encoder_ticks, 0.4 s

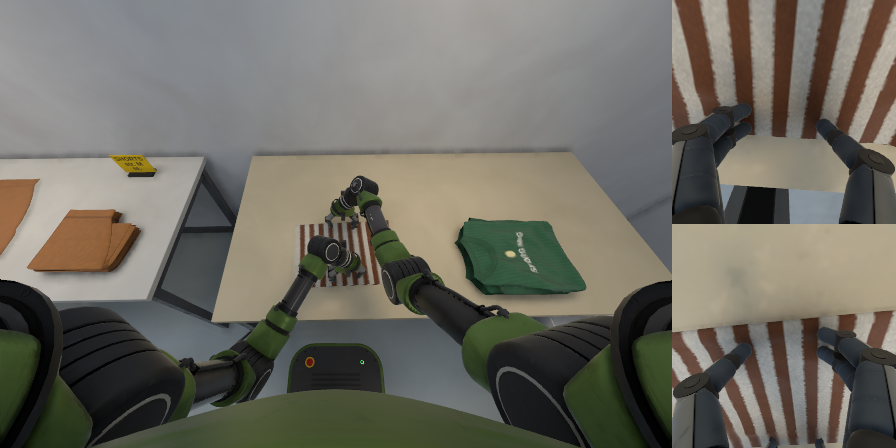R joints -13 30 59 -141 82 -83, 625 -24 823, 0 0 -100, 4 -100 0, 72, tips 0 -45 146, 12 44 146, -12 44 147. L joints -30 -2 102 34 -78 122, 404 -37 823, -1 0 -100, 4 -100 0, 72, tips 0 45 146, 12 -44 147, -12 -44 147. Torso joints 659. Base. Head 0 57. Camera 103 0 1651, 54 0 -84, 0 -100 0
1899,2387,2718,449,2982,1105,72,0,-45,146,12,44,146,-12,44,147,1704,2029,3204,2432,1161,3437,72,0,45,146,12,-44,147,-12,-44,147,659,0,0,2048,2049,2701

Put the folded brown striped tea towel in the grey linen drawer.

1899,2388,2706,450,2974,1099,73,0,-45,146,12,44,146,-12,44,147,1704,2028,3195,2433,1169,3432,73,0,45,146,12,-44,147,-12,-45,147,659,0,0,2048,2047,2702
